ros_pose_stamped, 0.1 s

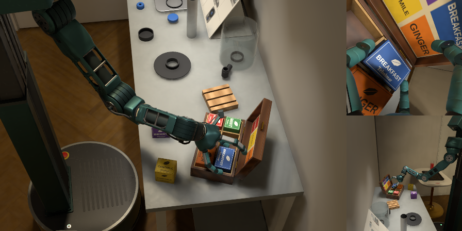R 570 -361 894, 64 -32 -70, -8 -93 36, 106, tips 0 -62 152, 52 30 153, -53 31 152. Base. Camera 234 -1182 2253, 11 60 -79, 98 -19 -1
pose: {position: {x: 0.5702, y: -0.3608, z: 0.8942}, orientation: {x: 0.921, y: 0.026, z: 0.343, w: 0.184}}
gripper: {position: 0.1059}
thumb: {thumb_x: 0.0000, thumb_y: -0.0623, thumb_z: 0.1522}
index: {index_x: 0.0520, index_y: 0.0300, index_z: 0.1527}
middle: {middle_x: -0.0532, middle_y: 0.0307, middle_z: 0.1524}
base: {forward: 0.0000, left: 0.0000, turn_left: 0.000}

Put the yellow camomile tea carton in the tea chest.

pose: {position: {x: 0.5692, y: -0.3607, z: 0.8981}, orientation: {x: 0.921, y: 0.026, z: 0.343, w: 0.183}}
gripper: {position: 0.1052}
thumb: {thumb_x: 0.0000, thumb_y: -0.0617, thumb_z: 0.1522}
index: {index_x: 0.0526, index_y: 0.0301, index_z: 0.1526}
middle: {middle_x: -0.0529, middle_y: 0.0301, middle_z: 0.1525}
base: {forward: -0.0001, left: 0.0000, turn_left: -0.001}
